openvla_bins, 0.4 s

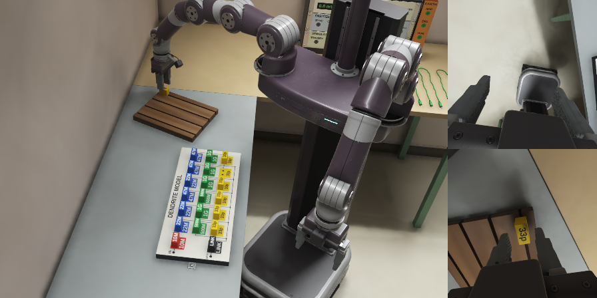R -246 -267 2056, -3 75 66, 46 -58 67, 38. L 236 259 1251, -4 74 67, -80 -43 42, 94. Base. Camera 1270, 4 -74 -67

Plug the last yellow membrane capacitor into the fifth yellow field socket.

128 136 134 128 128 128 103 128 128 128 128 128 128 255 128 128 128
